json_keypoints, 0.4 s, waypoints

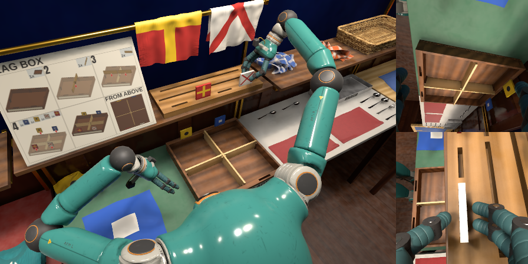R 505 -388 1231, 2 55 -83, 100 -3 1, 25, tips 0 -22 145, 12 20 147, -12 21 147. L 360 76 1024, 15 -49 -86, 98 21 5, 126, tips 0 75 145, 12 -74 147, -12 -74 147. Base. Camera -166 224 1795, 61 -34 -71, -48 -88 2
{"right": {"points": [502.4, -454.4, 1330.8, 482.8, -387.8, 1230.3, 527.9, -389.0, 1230.9], "thumb": [0.0, -21.8, 145.4], "index": [11.5, 20.5, 146.9], "middle": [-11.5, 20.6, 146.6]}, "left": {"points": [342.3, 134.6, 1127.3, 431.4, 91.1, 1027.7, 288.7, 60.5, 1020.6], "thumb": [0.0, 75.1, 145.5], "index": [11.5, -74.0, 146.6], "middle": [-11.5, -74.0, 146.6]}, "base": [0.0, 0.0, 0.000]}

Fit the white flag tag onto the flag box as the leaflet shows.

{"right": {"points": [502.0, -453.6, 1329.2, 485.0, -387.1, 1228.8, 525.1, -388.1, 1229.3], "thumb": [0.0, -17.9, 145.5], "index": [11.5, 16.8, 146.7], "middle": [-11.5, 16.8, 146.7]}, "left": {"points": [342.5, 134.6, 1126.7, 431.5, 91.1, 1027.1, 288.8, 60.5, 1020.1], "index": [11.5, -74.1, 146.5], "middle": [-11.5, -74.1, 146.5]}}
